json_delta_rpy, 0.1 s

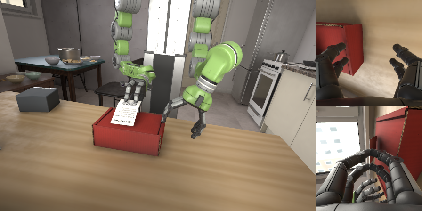R 487 -24 877, 98 4 -19, -19 -1 -98, 0, tips 18 -3 145, 18 6 146, -18 5 145, -18 -4 145. L 513 162 827, 2 -37 -93, -3 93 -37, 99, tips 18 57 147, 18 -57 147, -18 -57 146, -18 57 147. Base. Camera 1007 158 1103, -91 -14 -40, -19 98 9

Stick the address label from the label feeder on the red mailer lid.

{"right": {"position": {"x": -1.2, "y": -0.4, "z": -3.9}, "rotation": {"roll": -0.2, "pitch": 5.8, "yaw": 0.1}}, "left": {"position": {"x": -0.2, "y": 0.0, "z": -3.0}}}
